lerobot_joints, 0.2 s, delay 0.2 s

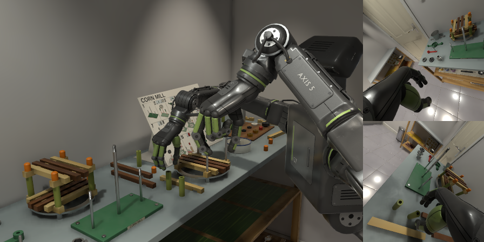R joints 105 56 -95 110 90 -59 17, 485 -167 95, -1 0 -100, 77 64 -1, 40, tips 15 19 124, 24 74 126, 7 74 125, -10 41 66, -21 39 60. L joints 126 62 -72 111 93 -109 52, 386 288 308, -1 1 -100, -100 -10 1, 33, tips 15 -23 125, 24 -71 125, 6 -71 125, -10 -40 66, -22 -39 59. Torso joints 261. Base. Camera 493 958 545, -5 -96 -26, -100 5 -2
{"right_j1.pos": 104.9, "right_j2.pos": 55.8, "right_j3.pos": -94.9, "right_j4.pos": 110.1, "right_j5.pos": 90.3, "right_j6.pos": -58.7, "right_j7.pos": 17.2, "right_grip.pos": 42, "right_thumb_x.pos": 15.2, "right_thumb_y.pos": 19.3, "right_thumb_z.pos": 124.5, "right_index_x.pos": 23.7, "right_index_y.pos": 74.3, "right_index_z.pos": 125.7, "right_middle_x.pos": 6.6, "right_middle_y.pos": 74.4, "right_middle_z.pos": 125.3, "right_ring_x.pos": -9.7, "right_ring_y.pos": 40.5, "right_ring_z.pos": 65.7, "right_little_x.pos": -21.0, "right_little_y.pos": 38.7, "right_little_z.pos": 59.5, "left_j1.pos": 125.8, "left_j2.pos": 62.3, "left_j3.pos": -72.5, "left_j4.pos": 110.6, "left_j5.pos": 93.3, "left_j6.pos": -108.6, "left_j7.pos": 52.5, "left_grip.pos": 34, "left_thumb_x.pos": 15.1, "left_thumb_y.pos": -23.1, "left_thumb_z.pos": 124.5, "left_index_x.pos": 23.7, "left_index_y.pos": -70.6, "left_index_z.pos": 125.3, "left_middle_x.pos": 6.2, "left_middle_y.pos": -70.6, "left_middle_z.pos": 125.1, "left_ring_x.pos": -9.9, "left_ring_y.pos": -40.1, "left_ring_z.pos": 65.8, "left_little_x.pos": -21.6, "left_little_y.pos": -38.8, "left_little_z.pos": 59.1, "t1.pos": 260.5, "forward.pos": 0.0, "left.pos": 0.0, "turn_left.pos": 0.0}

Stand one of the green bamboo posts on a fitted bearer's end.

{"right_j1.pos": 101.7, "right_j2.pos": 56.0, "right_j3.pos": -97.9, "right_j4.pos": 111.4, "right_j5.pos": 85.8, "right_j6.pos": -54.1, "right_j7.pos": 19.0, "right_grip.pos": 24, "right_thumb_x.pos": 15.3, "right_thumb_y.pos": 27.4, "right_thumb_z.pos": 124.5, "right_index_x.pos": 23.7, "right_index_y.pos": 63.7, "right_index_z.pos": 125.7, "right_middle_x.pos": 6.6, "right_middle_y.pos": 65.5, "right_middle_z.pos": 125.3, "right_ring_x.pos": -9.8, "right_ring_y.pos": 40.4, "right_ring_z.pos": 65.8, "right_little_x.pos": -21.0, "right_little_y.pos": 38.9, "right_little_z.pos": 58.7, "left_j1.pos": 125.8, "left_j2.pos": 62.3, "left_j3.pos": -72.5, "left_j4.pos": 110.7, "left_j5.pos": 93.3, "left_j6.pos": -108.6, "left_j7.pos": 52.5, "left_grip.pos": 34, "left_thumb_x.pos": 15.1, "left_thumb_y.pos": -22.3, "left_thumb_z.pos": 125.0, "left_index_x.pos": 23.7, "left_index_y.pos": -70.7, "left_index_z.pos": 125.3, "left_middle_x.pos": 6.1, "left_middle_y.pos": -71.2, "left_middle_z.pos": 124.9, "left_ring_x.pos": -9.9, "left_ring_y.pos": -40.1, "left_ring_z.pos": 65.9, "left_little_x.pos": -21.4, "left_little_y.pos": -38.8, "left_little_z.pos": 59.2, "t1.pos": 260.6, "forward.pos": -0.1, "left.pos": -0.2, "turn_left.pos": 0.0}
